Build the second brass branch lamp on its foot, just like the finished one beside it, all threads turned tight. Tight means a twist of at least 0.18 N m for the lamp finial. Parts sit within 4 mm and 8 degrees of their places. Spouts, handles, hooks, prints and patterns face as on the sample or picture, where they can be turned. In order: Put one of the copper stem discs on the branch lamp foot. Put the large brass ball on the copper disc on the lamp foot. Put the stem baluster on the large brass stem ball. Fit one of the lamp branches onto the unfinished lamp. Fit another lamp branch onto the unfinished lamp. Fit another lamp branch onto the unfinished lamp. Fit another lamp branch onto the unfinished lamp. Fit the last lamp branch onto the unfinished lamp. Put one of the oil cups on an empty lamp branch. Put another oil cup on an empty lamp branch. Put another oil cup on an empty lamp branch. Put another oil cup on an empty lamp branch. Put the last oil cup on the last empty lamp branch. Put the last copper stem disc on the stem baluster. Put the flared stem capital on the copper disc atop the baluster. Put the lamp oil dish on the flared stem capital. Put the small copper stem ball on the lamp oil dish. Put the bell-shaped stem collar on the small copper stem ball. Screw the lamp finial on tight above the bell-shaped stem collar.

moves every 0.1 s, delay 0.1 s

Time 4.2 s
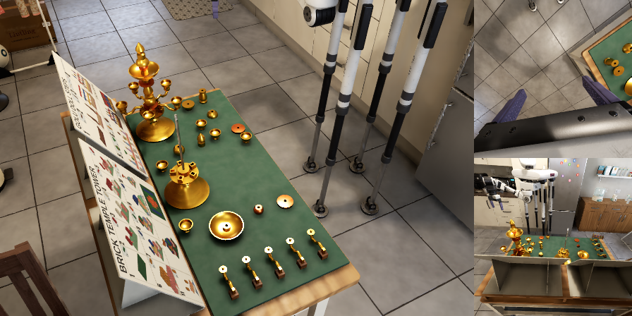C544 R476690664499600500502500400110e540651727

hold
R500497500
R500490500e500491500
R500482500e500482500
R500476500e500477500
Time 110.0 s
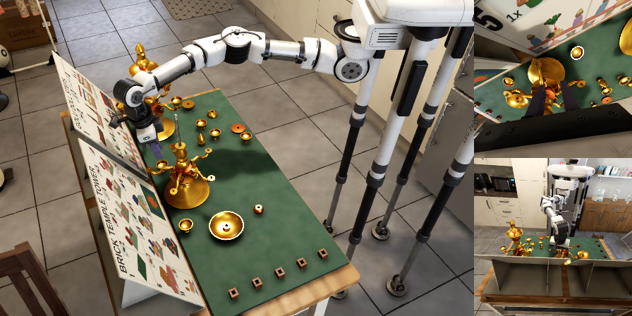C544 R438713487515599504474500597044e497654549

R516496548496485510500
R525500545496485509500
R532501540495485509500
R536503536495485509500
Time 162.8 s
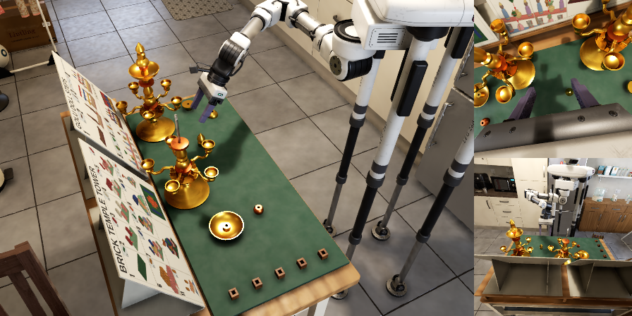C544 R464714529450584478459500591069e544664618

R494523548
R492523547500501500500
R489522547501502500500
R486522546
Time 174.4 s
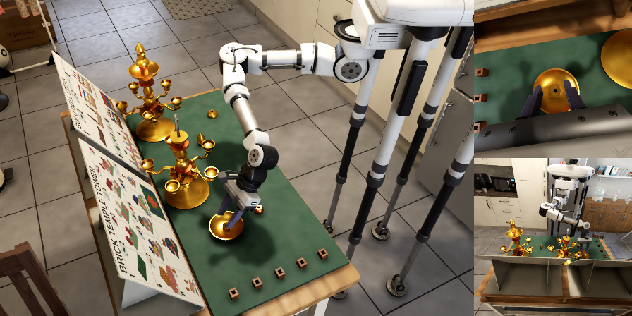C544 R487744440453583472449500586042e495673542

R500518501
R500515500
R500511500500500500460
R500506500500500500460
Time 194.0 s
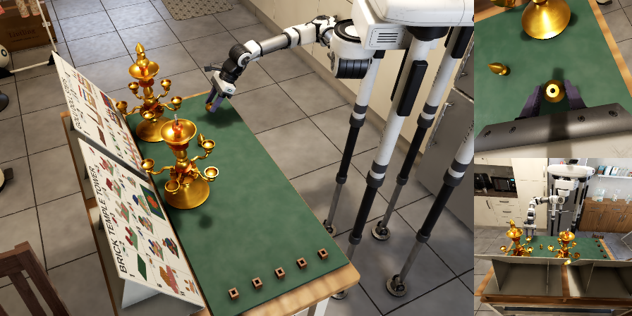C544 R470738569449584480464500593043e579690626

R493462463
R493463463500499500500
R493463462
R493463462500499500500
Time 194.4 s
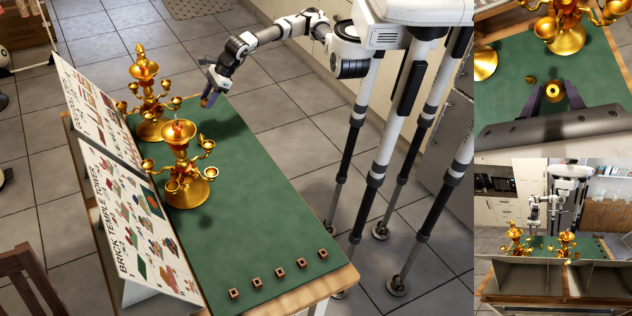C544 R467722553449584480463500593043e565682625

R493463462500498500500
R494463462
R493462463
R493462463500499500500
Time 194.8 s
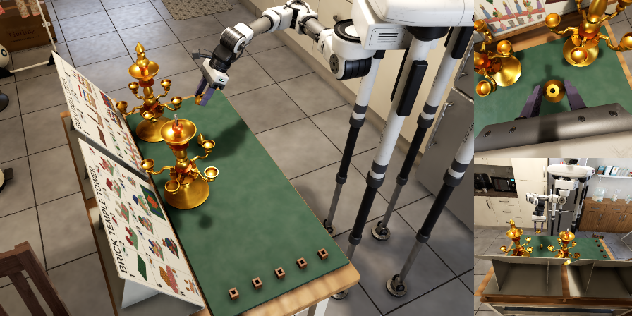C544 R464706537450584479461500592043e549671620

R493463463
R493463462500499501500
R493463462500499501500
R494463463500498500500
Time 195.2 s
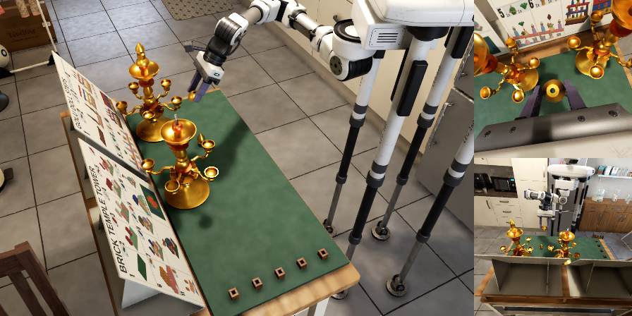C544 R461690521450584479460499592043e534660611

R493463463
R493464461499499500500
R493467458
R492472456500499501500
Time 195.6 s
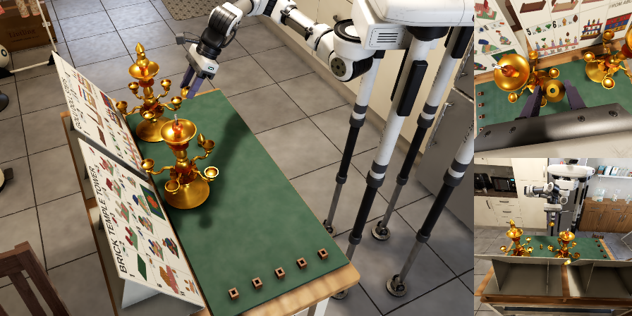C544 R459676506450584477458500591043e525651602

R491479453
R491485451500499500500
R492490455
R494496462499499501500
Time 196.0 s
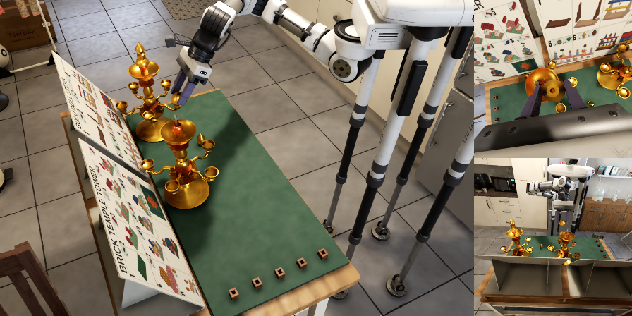C544 R455668484451584477457500590043e512641581

R496504475
R498510488
R499509497
hold
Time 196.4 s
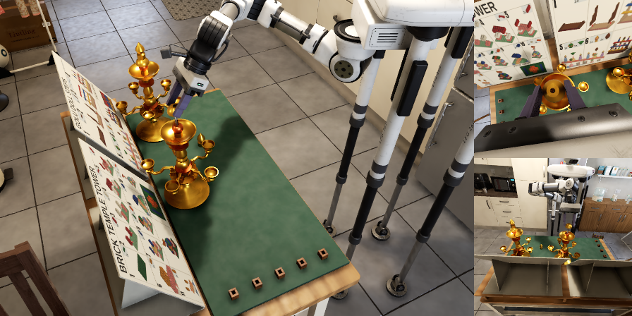C544 R454670477450583476457500590043e509641576

R500500500
hold
R500500500
R500504501
R500507501
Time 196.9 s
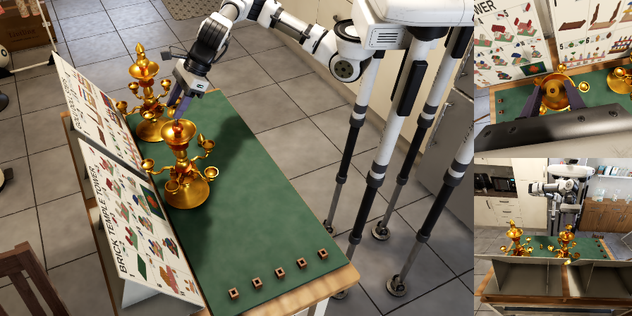C544 R454671477450583476456500590043e509641576

R500510500
R500511500
R500514500
R500516500
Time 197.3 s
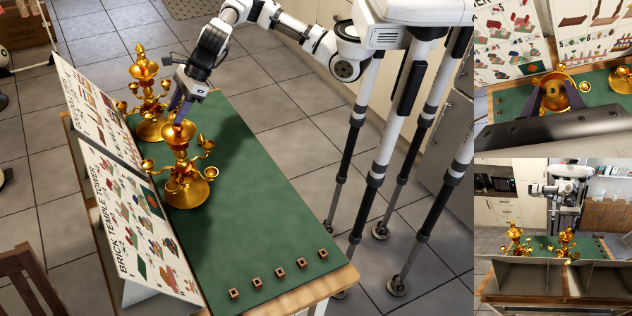C544 R454676477450583476457500590043e509644577

R500515500
R501511500e498509502
R501505500
R500502500500500500515
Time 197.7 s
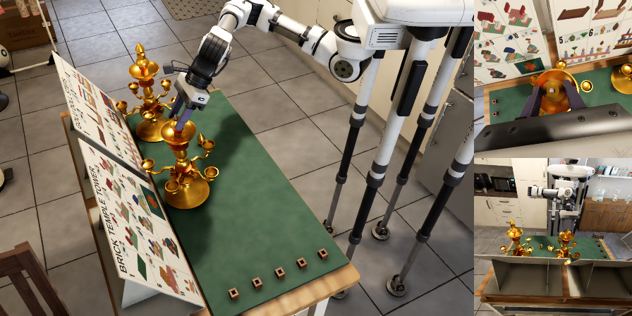C544 R454681477450583476456500590043e508647577

R500501500
hold
R500500500
hold
hold
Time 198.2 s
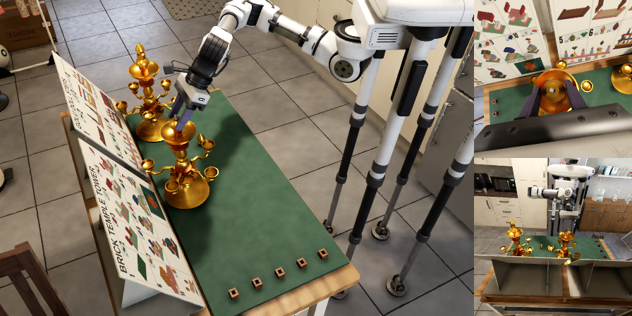C544 R454681477450583476456500590053e508647577

hold
hold
R504492502
R510485506501499499490
R515483516501495498500
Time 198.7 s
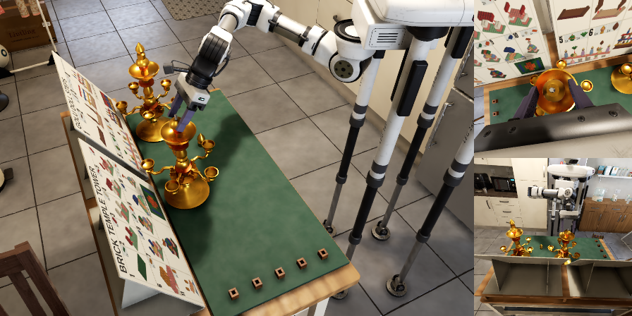C544 R455679477450583476456500590058e509645578

R516489525502491496500
R511504532503488494500
R506518535505485493500
R504526536505483493500
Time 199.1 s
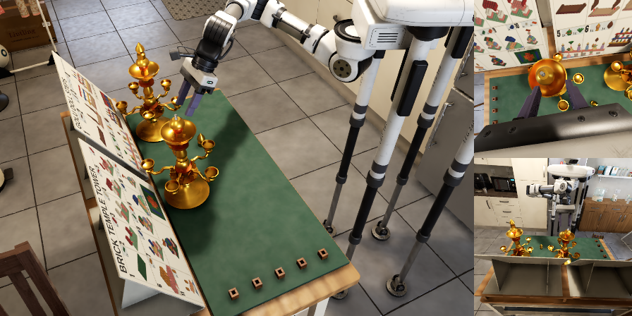C544 R461677488459587473444500583048e515649589

R504528535506483493500
R503530533506483494500
R503532531506483494500
R503534529507483494500
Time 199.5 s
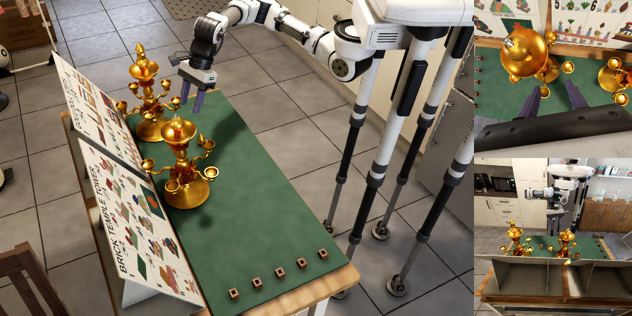C544 R462688502473592472427499569048e518657596

R503535528508483495500
R503537526508483495500
R502539524508483496500
R502539523508483497500
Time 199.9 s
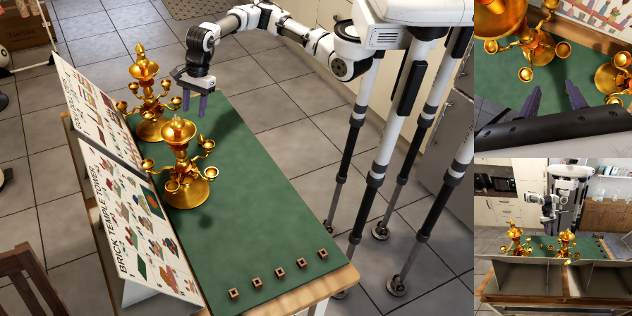C544 R463705515488597478411500545048e521666601

R502539524508483497500
R502539524508483497500
R501539524509484498500
R501538523509484499500
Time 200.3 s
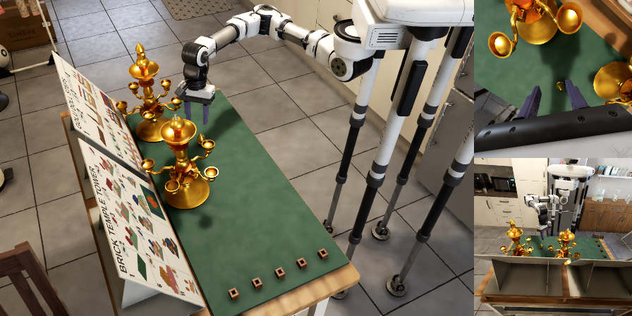C544 R464720524496599487403500524048e522670602

R501536522508484499500
R501529518506487499500e502512501
R500520513505492500500
R500510506503496500500
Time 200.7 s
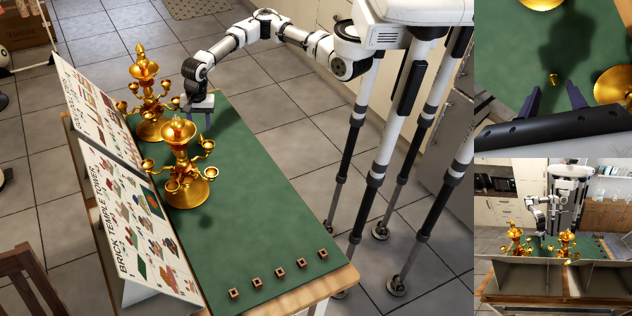C544 R464735533500600498400500502048e523674603

hold
R500500500
hold
R500501500
R500507500
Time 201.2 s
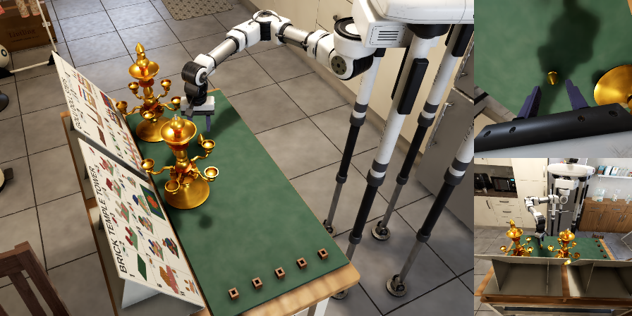C544 R464738535500600500400500498048e524675603

R500515500
R501523500
R501527500e501516500
R500525500e501515500
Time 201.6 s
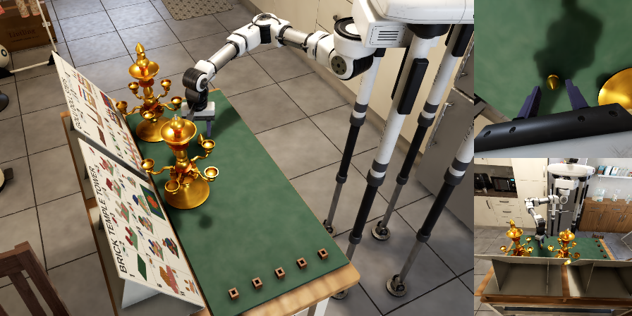C544 R464745534500600500400500498048e524678603

R500520500e501514499
R500514500e501509499
R500512500500500500460e501506500
R500507500500500500460
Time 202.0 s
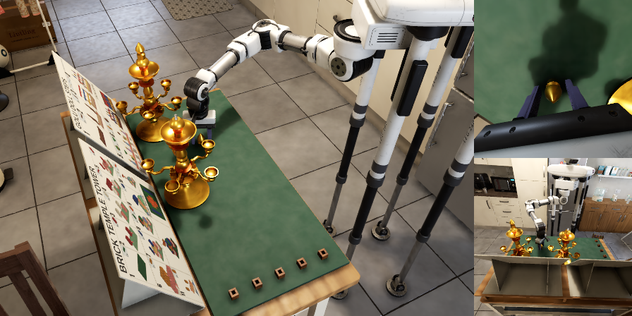C544 R464754535500600500400500498048e524684602

R500503500500500500460
hold
hold
R500500500500500500464
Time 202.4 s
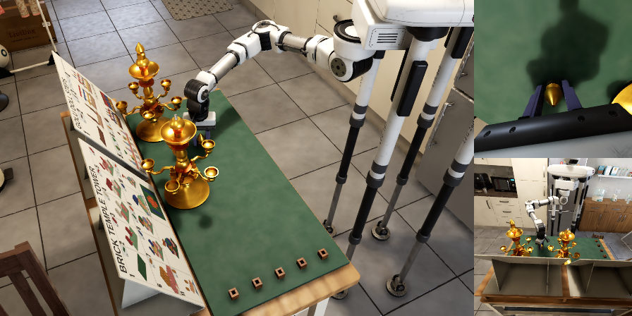C544 R464754535500600500400500498029e524684602

hold
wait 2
R500490500
R500478500
R499463498
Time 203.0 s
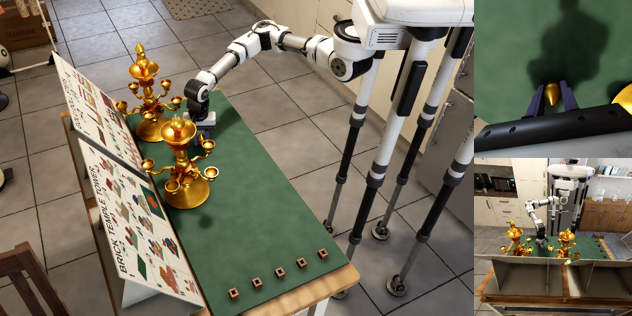C544 R464752535500600500400500498029e524682603

R499453495
R498449487500501500500
R497450479
R496451474500501500500
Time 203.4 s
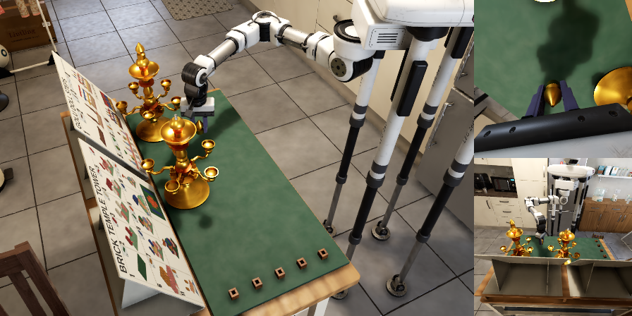C544 R464735532499600500400499499029e522674602

R495452472500501500500
R495452470500502500500
R495453470
R495453470500501500500e484478474
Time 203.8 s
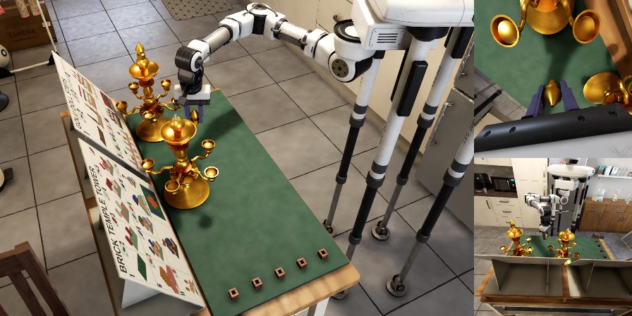C544 R462714520499600500400499501029e515663594

R495453471500501500500
R495453471500502500500e490468473
R495453471e494460471
R496452470500502500500e494465469
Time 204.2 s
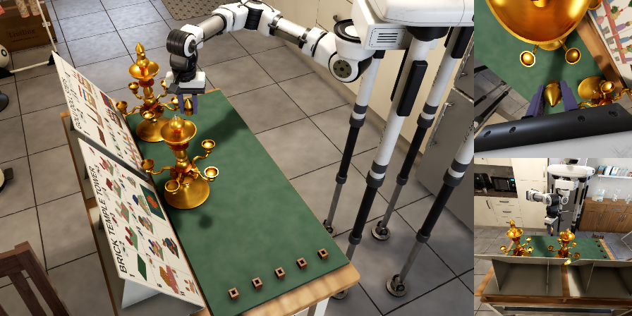C544 R460692506500600500400500503029e509647579

R495453469e493473466
R494457466500501500500
R494463462500501501500
R494475460500502501500
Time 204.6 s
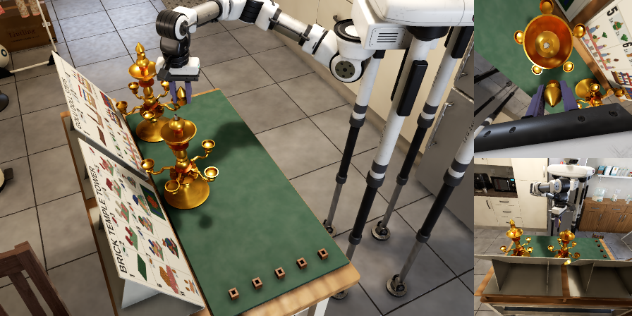C544 R458674494500600500400500505029e506639567

R494488461
R495503472
R497511486
R499509496
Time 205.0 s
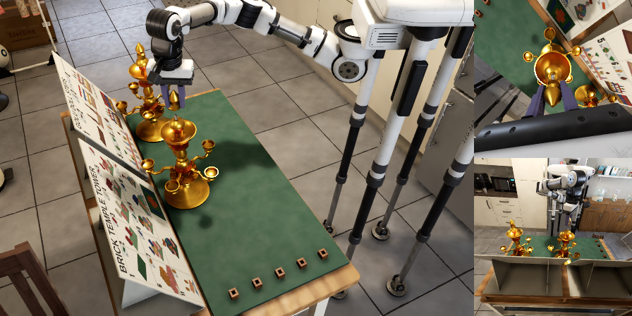C544 R456668478500600500400500507029e503636552

hold
hold
hold
R500504501
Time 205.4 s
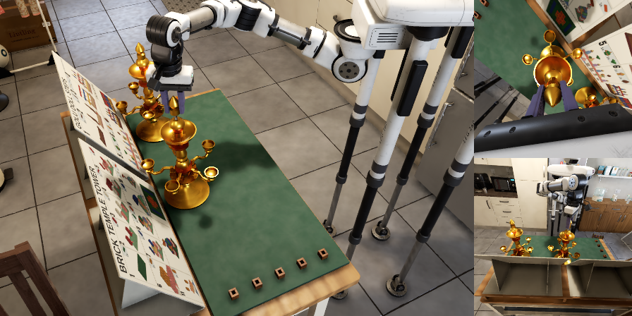C544 R456671477499600500400499507029e503637551

R500508501
R500511500
R500510500
R500507500
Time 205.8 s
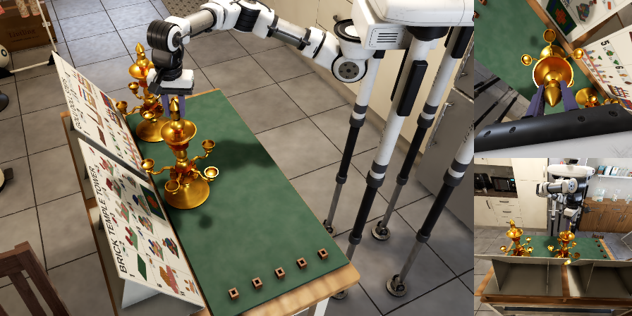C544 R456674477499600500400499507029e502638552

hold
hold
R500501500500516500500
R500501500500533500500
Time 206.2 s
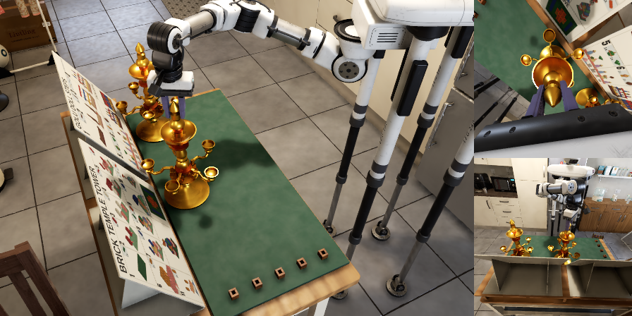C544 R456675477499600500400499509029e502639553

R500501500500544500500
R500501500500550500500
R500501500500552500500
R500501500500552500500
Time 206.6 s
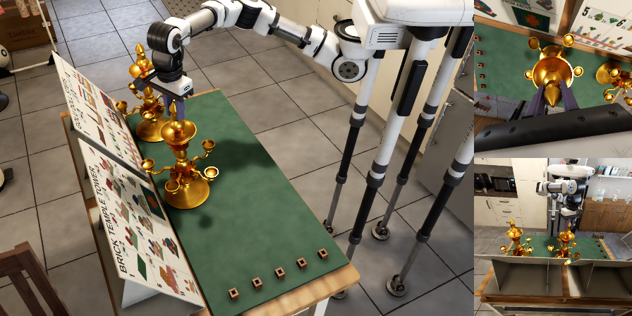C544 R456675477499600500427500569029e503636553

R500501500500552500500
R500501500500552500500
R500501500500552500500e500502502
R500501500500552500500
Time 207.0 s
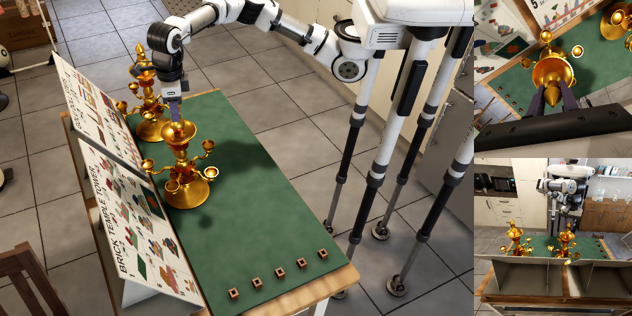C544 R456675477499600500505500600029e505633552

R500501500500552500500e500500500
R500501500500553500500e499503501
R500501500500553500500
R501501500500552500500e500502502
